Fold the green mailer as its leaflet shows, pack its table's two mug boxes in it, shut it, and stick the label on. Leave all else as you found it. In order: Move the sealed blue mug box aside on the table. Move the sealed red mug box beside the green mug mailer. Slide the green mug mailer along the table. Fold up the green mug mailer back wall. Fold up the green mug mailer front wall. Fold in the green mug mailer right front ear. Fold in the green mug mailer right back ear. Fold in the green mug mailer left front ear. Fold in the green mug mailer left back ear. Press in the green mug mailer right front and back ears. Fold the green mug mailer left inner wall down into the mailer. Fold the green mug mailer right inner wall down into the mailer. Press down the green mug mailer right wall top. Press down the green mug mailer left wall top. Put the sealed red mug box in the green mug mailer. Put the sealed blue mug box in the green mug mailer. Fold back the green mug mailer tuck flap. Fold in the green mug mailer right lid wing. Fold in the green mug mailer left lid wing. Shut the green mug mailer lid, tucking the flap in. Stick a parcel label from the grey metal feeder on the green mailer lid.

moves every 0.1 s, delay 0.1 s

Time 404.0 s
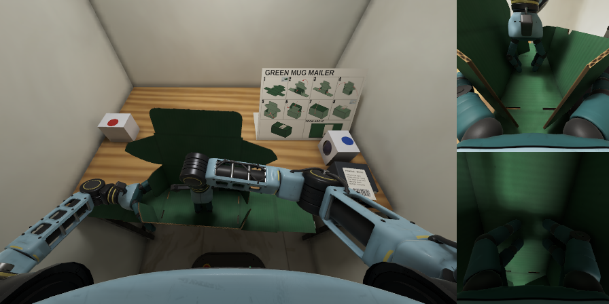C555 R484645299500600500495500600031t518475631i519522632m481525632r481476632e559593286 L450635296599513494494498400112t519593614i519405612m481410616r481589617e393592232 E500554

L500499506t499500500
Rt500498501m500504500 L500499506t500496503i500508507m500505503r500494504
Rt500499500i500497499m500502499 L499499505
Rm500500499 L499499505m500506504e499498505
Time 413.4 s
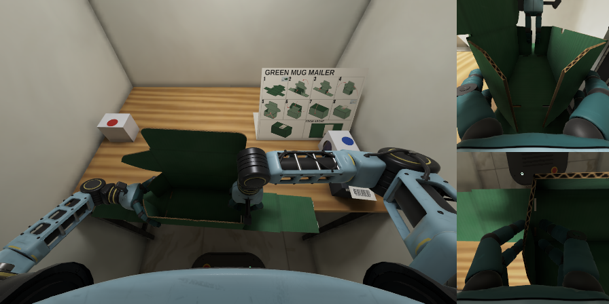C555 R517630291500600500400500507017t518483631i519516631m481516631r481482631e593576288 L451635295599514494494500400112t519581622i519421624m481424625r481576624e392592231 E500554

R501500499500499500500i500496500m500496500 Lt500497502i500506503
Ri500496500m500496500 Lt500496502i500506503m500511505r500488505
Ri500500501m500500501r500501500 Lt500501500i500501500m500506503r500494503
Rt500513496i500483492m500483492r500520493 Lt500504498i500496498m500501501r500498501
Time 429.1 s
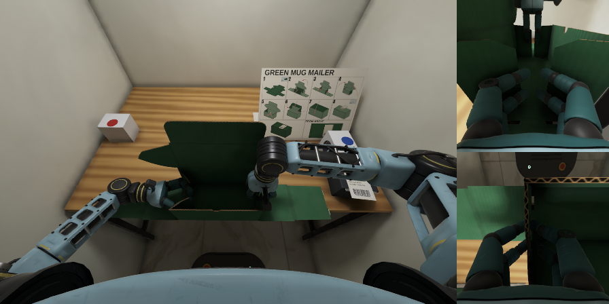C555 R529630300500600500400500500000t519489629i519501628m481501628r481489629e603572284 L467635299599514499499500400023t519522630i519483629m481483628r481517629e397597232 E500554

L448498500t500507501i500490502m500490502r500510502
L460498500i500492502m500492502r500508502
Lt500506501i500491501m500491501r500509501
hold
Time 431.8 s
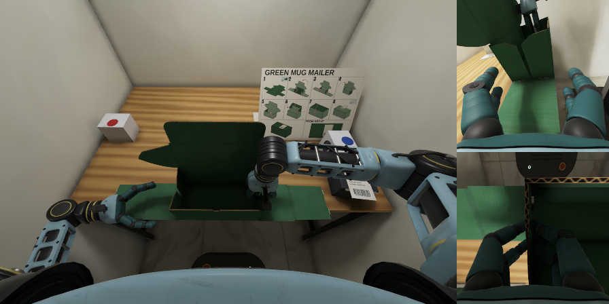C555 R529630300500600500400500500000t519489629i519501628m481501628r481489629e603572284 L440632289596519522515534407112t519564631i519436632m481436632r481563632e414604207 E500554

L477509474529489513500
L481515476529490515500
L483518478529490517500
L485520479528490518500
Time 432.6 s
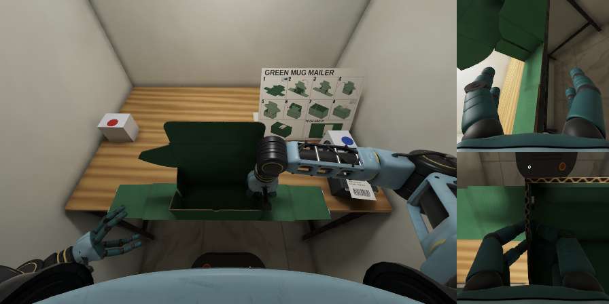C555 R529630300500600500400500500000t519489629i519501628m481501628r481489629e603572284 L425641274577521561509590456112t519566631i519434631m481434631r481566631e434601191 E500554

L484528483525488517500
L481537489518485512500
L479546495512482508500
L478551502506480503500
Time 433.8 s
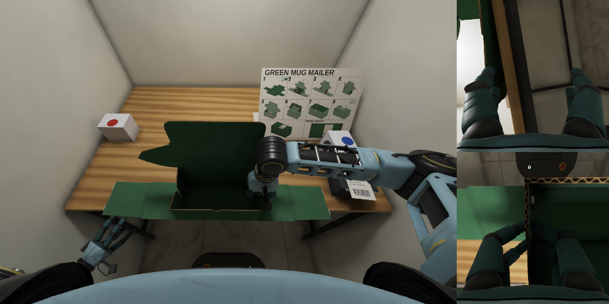C555 R529630300500600500400500500000t519489629i519501628m481501628r481489629e603572284 L408660282545519587479597490112t519566631i519434631m481434631r481566631e440610203 E500554

L496456503495516522500
L499471501496512514500
L500486500498507506500m500499499
hold
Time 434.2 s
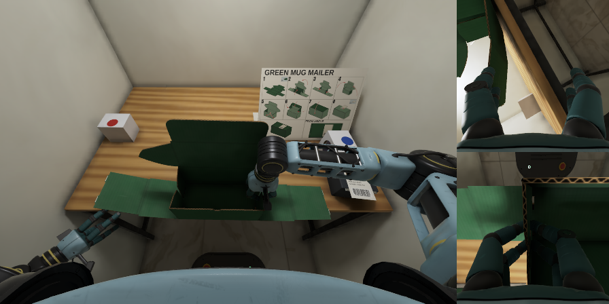C555 R529630300500600500400500500000t519489629i519501628m481501628r481489629e603572284 L406644283552537577451587491112t519566631i519434631m481435632r481566631e435605195 E500554

Lm500498499
Lm500497499
hold
hold
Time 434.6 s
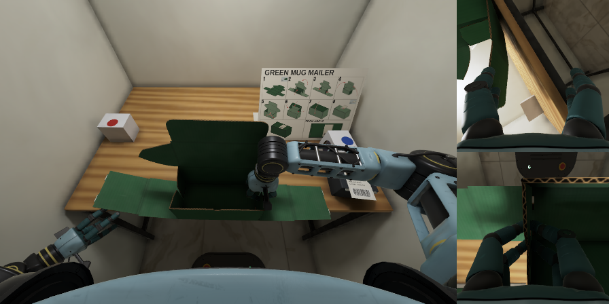C555 R529630300500600500400500500000t519489629i519501628m481501628r481489629e603572284 L406644283553538576451587492112t519566631i519434631m481434631r481566631e435605195 E500554

L500499499
L499499498
hold
Lm500498500
hold
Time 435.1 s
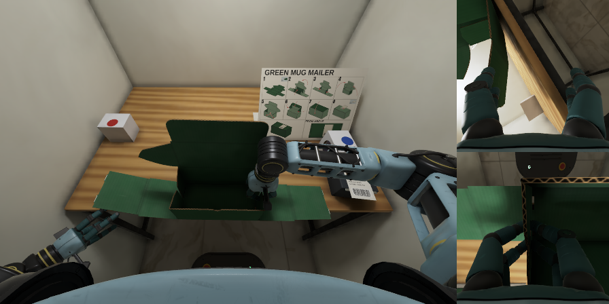C555 R529630300500600500400500500000t519489629i519501628m481501628r481489629e603572284 L405644282553537576451587492112t519566631i519434631m481433631r481566631e435605195 E500554

hold
L501487501497506506500
L501475502494512512500
L503466503491516515500m500499499e469484490
L505464503489517515500
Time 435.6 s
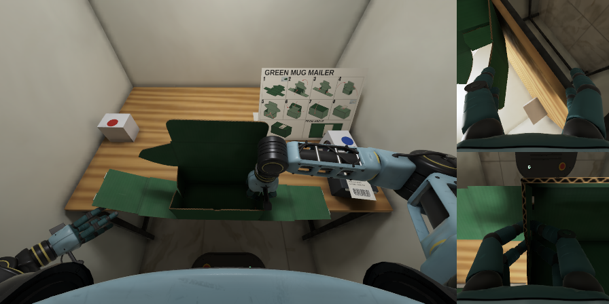C555 R529630300500600500400500500000t519489629i519501628m481501628r481489629e603572284 L405639283556545570443582492112t519566631i519434631m481433631r481566631e432603194 E500554

L510465502488518511500
L513467502487519507500m500499499
R500502499 L516468501486519504500
L517469502486519503500
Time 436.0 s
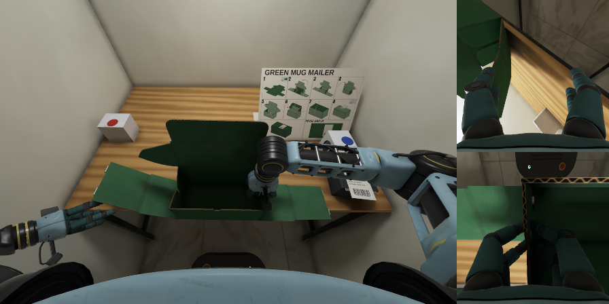C555 R529630300500600500400500500000t519489629i519501628m481501628r481489629e603572284 L409627283562562549431572495112t519566631i519434631m481434631r481566631e419597192 E500554

L519471502486518503500
L521472503486518502500
L525473503486518502500
L529474503485518501500
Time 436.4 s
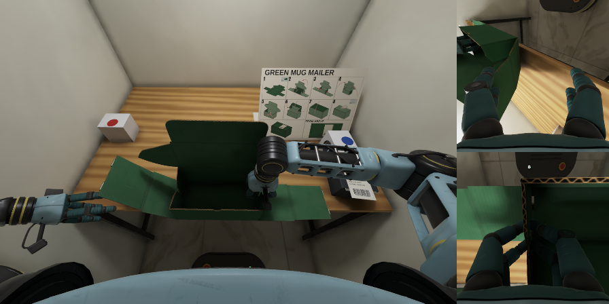C555 R529630300500600500400500500000t519489629i519501628m481501628r481489629e603572284 L417616284567571519428569498112t519566631i519434631m481434631r481566631e402591201 E500554

L536474503486517501500e461475533
L544475503486517501500e460467536
L551479503486517500500e463466543
L555485502486516499500e468466549
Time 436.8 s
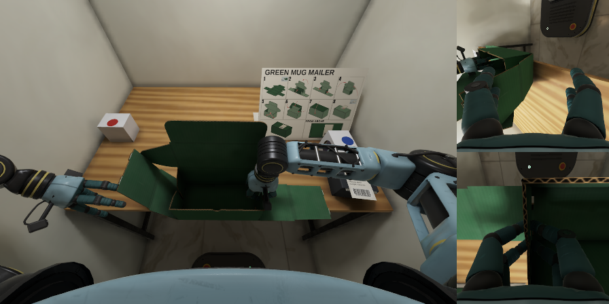C555 R529630300500600500400500500000t519489629i519501628m481501628r481489629e603572284 L429609285567574495426568501112t519566631i519434631m481434631r481566631e391584210 E500554

L555493501490511499500e478474543
L555501500e488484533
L555509501498502499500m500499500e493490530
L553514502e495492530
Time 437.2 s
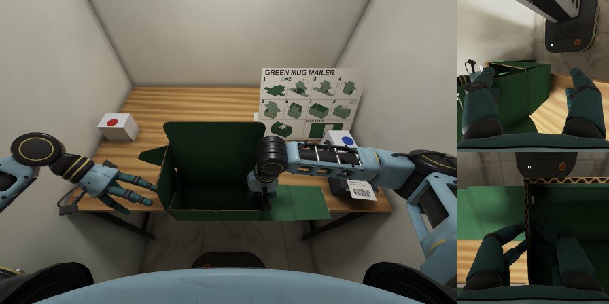C555 R529630300500600500400500500000t519489629i519501628m481501628r481489629e603572284 L450608285566572477426568502112t519566631i519434631m481433630r481566631e382573228 E500554

L542517507502498499500m500500501e499498526
L532518513504496499500
L524518517506494499500m500501501
L521519519507493499500
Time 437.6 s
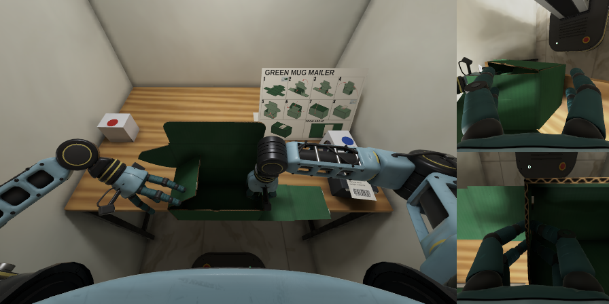C555 R529630300500600500400500500000t519489629i519501628m481501628r481489629e603572284 L461613288566572480427568502112t519566631i519434631m481432631r481566631e381573235 E500554

L518520519507493500500
L515522518507492500500m500503501
L512523517507492500500
L509523515507492500500
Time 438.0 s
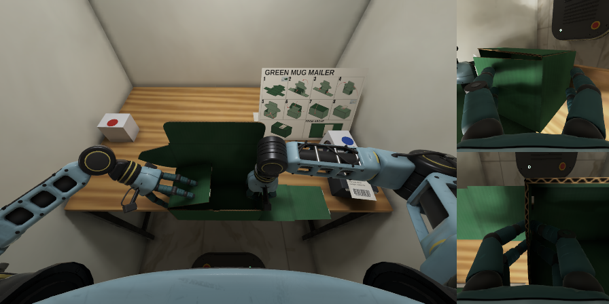C555 R528630300500600500400500500000t519489629i519501628m481501628r481489629e603572284 L467622295568573493427568501112t519566631i519434631m481432631r481566631e385582237 E500554

L506517510505494501500m500503501
hold
Li500501500m500503500
hold
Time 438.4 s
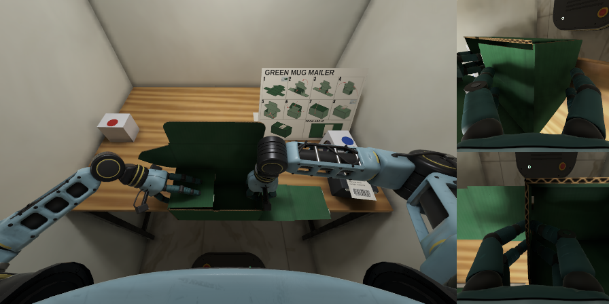C555 R528630300500600500400500500000t519489629i519501628m481501628r481489629e603572284 L469626298568573499427568500112t519566631i519433631m481434631r481566631e387584236 E500554

hold
L501497502500500498500t500495500i500505500m500501500r500495500
Ri501465467m501464466r501540468 L502495504500500497500m500499500
L502497504500500500500i500499500r500495500
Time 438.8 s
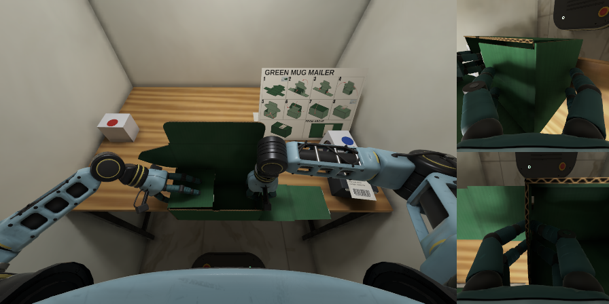C555 R528630300500600500400500500000t519489629i519501628m481501628r481489629e603572284 L469625299569572499428569500110t519562631i519436631m481435631r481563631e387584236 E500554

L502501502500500504500t500496500i500498500r500495500
L502504500500500508500t500501500r500495500
L502505499501500510500m500499500r500495500
L502506499501500511500i500499500r500495500
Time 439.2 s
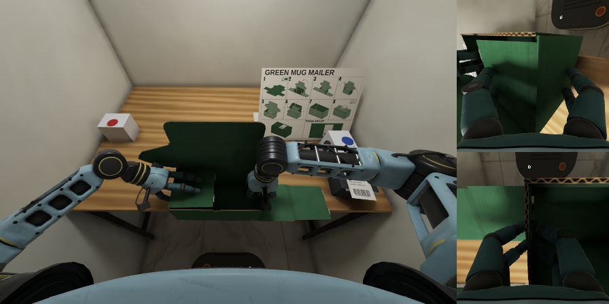C555 R529630300500600500400500500000t519489629i519501628m481501628r481489629e603572284 L469626299565576499424565500111t519561631i519433631m481433630r481559631e388585238 E500554

L501506499501500511500r500495500
L500506499500500511500r500495500
L500505500500500511500i500501500m500501500r500495500
L499505500500500511500r500495500
